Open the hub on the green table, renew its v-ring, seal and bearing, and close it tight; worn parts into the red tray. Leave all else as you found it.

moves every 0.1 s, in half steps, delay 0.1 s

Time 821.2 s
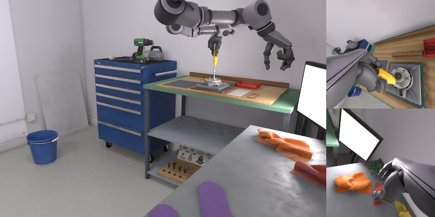C517 R614530502500600500600500498041t515519624i523575626m505575625r489540566l473538559e509480490 L591535696494600499499499400020t515472624i522436625m505438625r488457556l472460550e519491646

L495506496501620498500
L495506496499620497500
L495506496498624499500
L495506498498624499500
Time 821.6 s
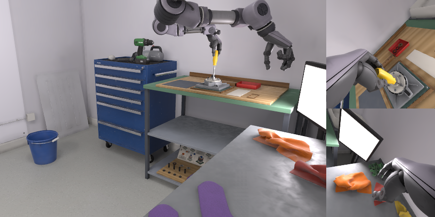C517 R614530502500600500600500498041t515519624i523575626m505575625r489540566l473538559e509480490 L591535696496600504422499437020t515472624i522436625m505438625r488457556l472460550e498492653

L495506498498622499500
L495506498498622499500
L494506499496624498500
L493506501496624500500
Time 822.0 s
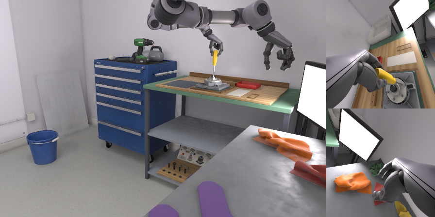C517 R614530502500600500600500498041t515519624i523575626m505575625r489540566l473538559e509480490 L591535695500600507402499522020t515472624i522436625m505438625r488457556l472460550e489483678

L495506502497620501500
L497506501497622501500
L496506500497622501500
L496506500497624501500
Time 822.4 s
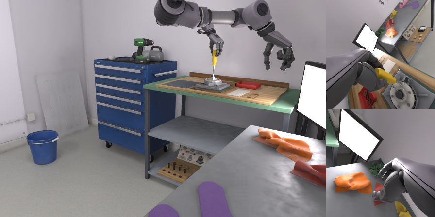C517 R614531502500600500600500498041t515519624i523575626m505575625r489540566l473538559e509480490 L591535696505600504456498590020t515472624i522436625m505438625r488457556l472460550e501476693

L498504499497614503500
L499504497497574503500
hold
L496504500501506503500
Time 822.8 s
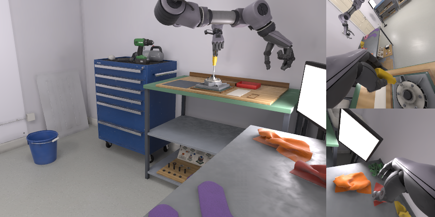C517 R614530502500600500600500498041t515519624i523575626m505575625r489540566l473538559e509480490 L591535696506600499519500598020t515472624i522436625m505438625r488457556l472460550e523478687

L498504499
hold
L498502499
L498490499
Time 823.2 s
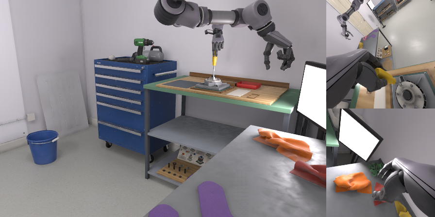C517 R614530502500600500600500498041t515519624i523575626m505575625r489540566l473538559e509480490 L591535696505600499520500598020t515472624i522436625m505438625r488457556l472460550e524478687

L496478500500492500500
L484480506500450500500
L471494511500406500500
L462500516500384500500
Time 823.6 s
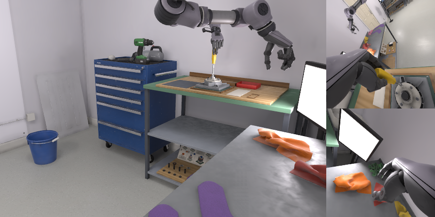C517 R614530502500600500600500498041t515519624i523575626m505575625r489540566l473538559e509480490 L588532697505600501496499600020t515472624i522436625m505438625r488457556l472460550e518477691

L467500520498378499500
L476498524499382497500
L482498529499388497500
L490498533500392496500
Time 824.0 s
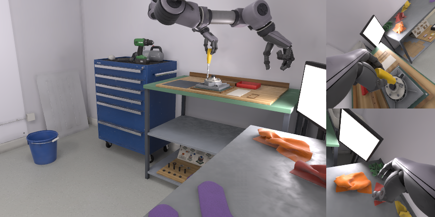C517 R613530502500600500600500498041t515519624i523575626m505575625r489540566l473538559e509480489 L582532702501600505422498562020t515472624i522436625m505438625r488457556l472460550e489467702

L495498535500392496500
L503500537501388498500
L511500538503384499500
L520500538503378499500
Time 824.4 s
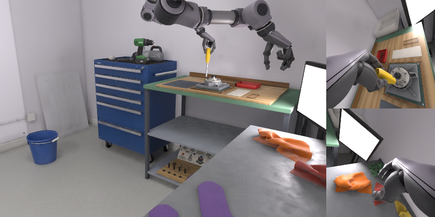C517 R613530502500600500600500498041t515519624i523575626m505575625r489540566l473538559e509480490 L581532709498600504401498487020t515472624i522436625m505438625r488457556l472460550e478470695

L527500536503374499500
L533498530504378500500
L539498522504376500500
L543500513504376502500
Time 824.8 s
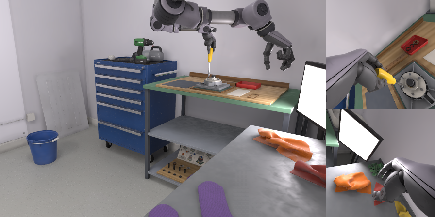C517 R613530502500600500600500498041t515519624i523575626m505575625r489540566l473538559e509480490 L587532716496600501448499415020t515472624i522436625m505438625r488457556l472460550e493485675

L544500504501376503500
L532498501501380503500
L515500500503378503500
L503500499503402503500
